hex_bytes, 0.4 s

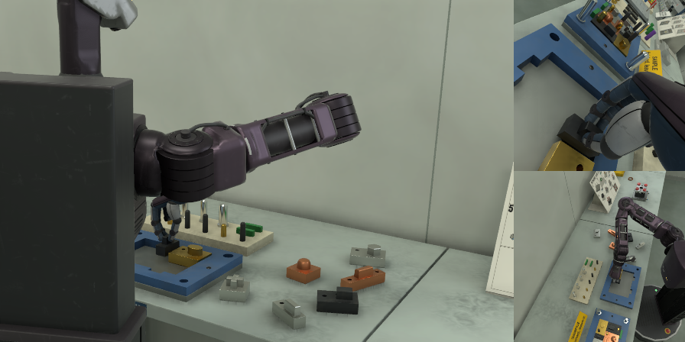R -173 489 1352, -1 100 1, -85 -1 53, 7, tips 12 26 104, 20 45 105, 5 46 105, -8 35 47, -18 35 42. Base. Camera 1371, 1 25 97, 100 -3 0

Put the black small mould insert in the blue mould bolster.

7D47DC857800800800FFF800800800800800800800800800800800800800800800800800800
